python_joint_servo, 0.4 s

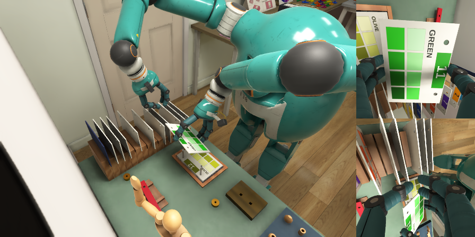R joints 116 67 -106 98 -51 84 50, 404 -214 980, -40 7 -91, -91 9 40, 7, tips 0 -12 145, 12 12 147, -12 11 146. L joints 122 23 -103 120 -119 72 126, 393 -63 918, 55 -8 -83, 83 -9 56, 101, tips 0 61 146, 12 -57 147, -12 -57 146. Torso joints 463. Base. Camera 728 307 1472, -45 -58 -68, -78 62 -1
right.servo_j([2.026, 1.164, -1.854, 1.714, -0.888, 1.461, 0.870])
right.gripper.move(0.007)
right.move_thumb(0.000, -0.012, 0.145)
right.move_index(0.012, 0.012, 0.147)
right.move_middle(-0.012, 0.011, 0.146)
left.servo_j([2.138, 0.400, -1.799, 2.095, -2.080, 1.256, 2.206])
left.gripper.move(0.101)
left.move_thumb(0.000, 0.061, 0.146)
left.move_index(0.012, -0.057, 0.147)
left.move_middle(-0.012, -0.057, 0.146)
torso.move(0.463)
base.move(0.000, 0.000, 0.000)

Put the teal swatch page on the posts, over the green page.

right.servo_j([2.075, 1.509, -1.949, 2.213, -1.273, 1.227, 0.998])
right.move_thumb(0.000, -0.013, 0.145)
left.servo_j([2.051, 0.460, -1.742, 1.988, -1.775, 1.154, 1.977])
left.gripper.move(0.087)
left.move_thumb(0.000, 0.055, 0.147)
left.move_index(0.012, -0.052, 0.147)
left.move_middle(-0.012, -0.053, 0.147)
